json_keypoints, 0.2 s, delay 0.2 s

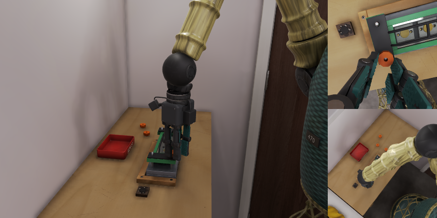R 554 -56 984, 0 0 -100, -67 -74 0, 24. Camera 631 663 1364, -5 -94 -34, -100 5 1
{"arm": {"points": [553.6, -55.9, 1103.6, 568.9, -39.6, 983.7, 539.2, -72.3, 983.6]}}

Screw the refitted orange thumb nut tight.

{"arm": {"points": [571.2, -48.9, 1103.5, 592.4, -51.1, 983.6, 551.3, -45.2, 983.4]}}
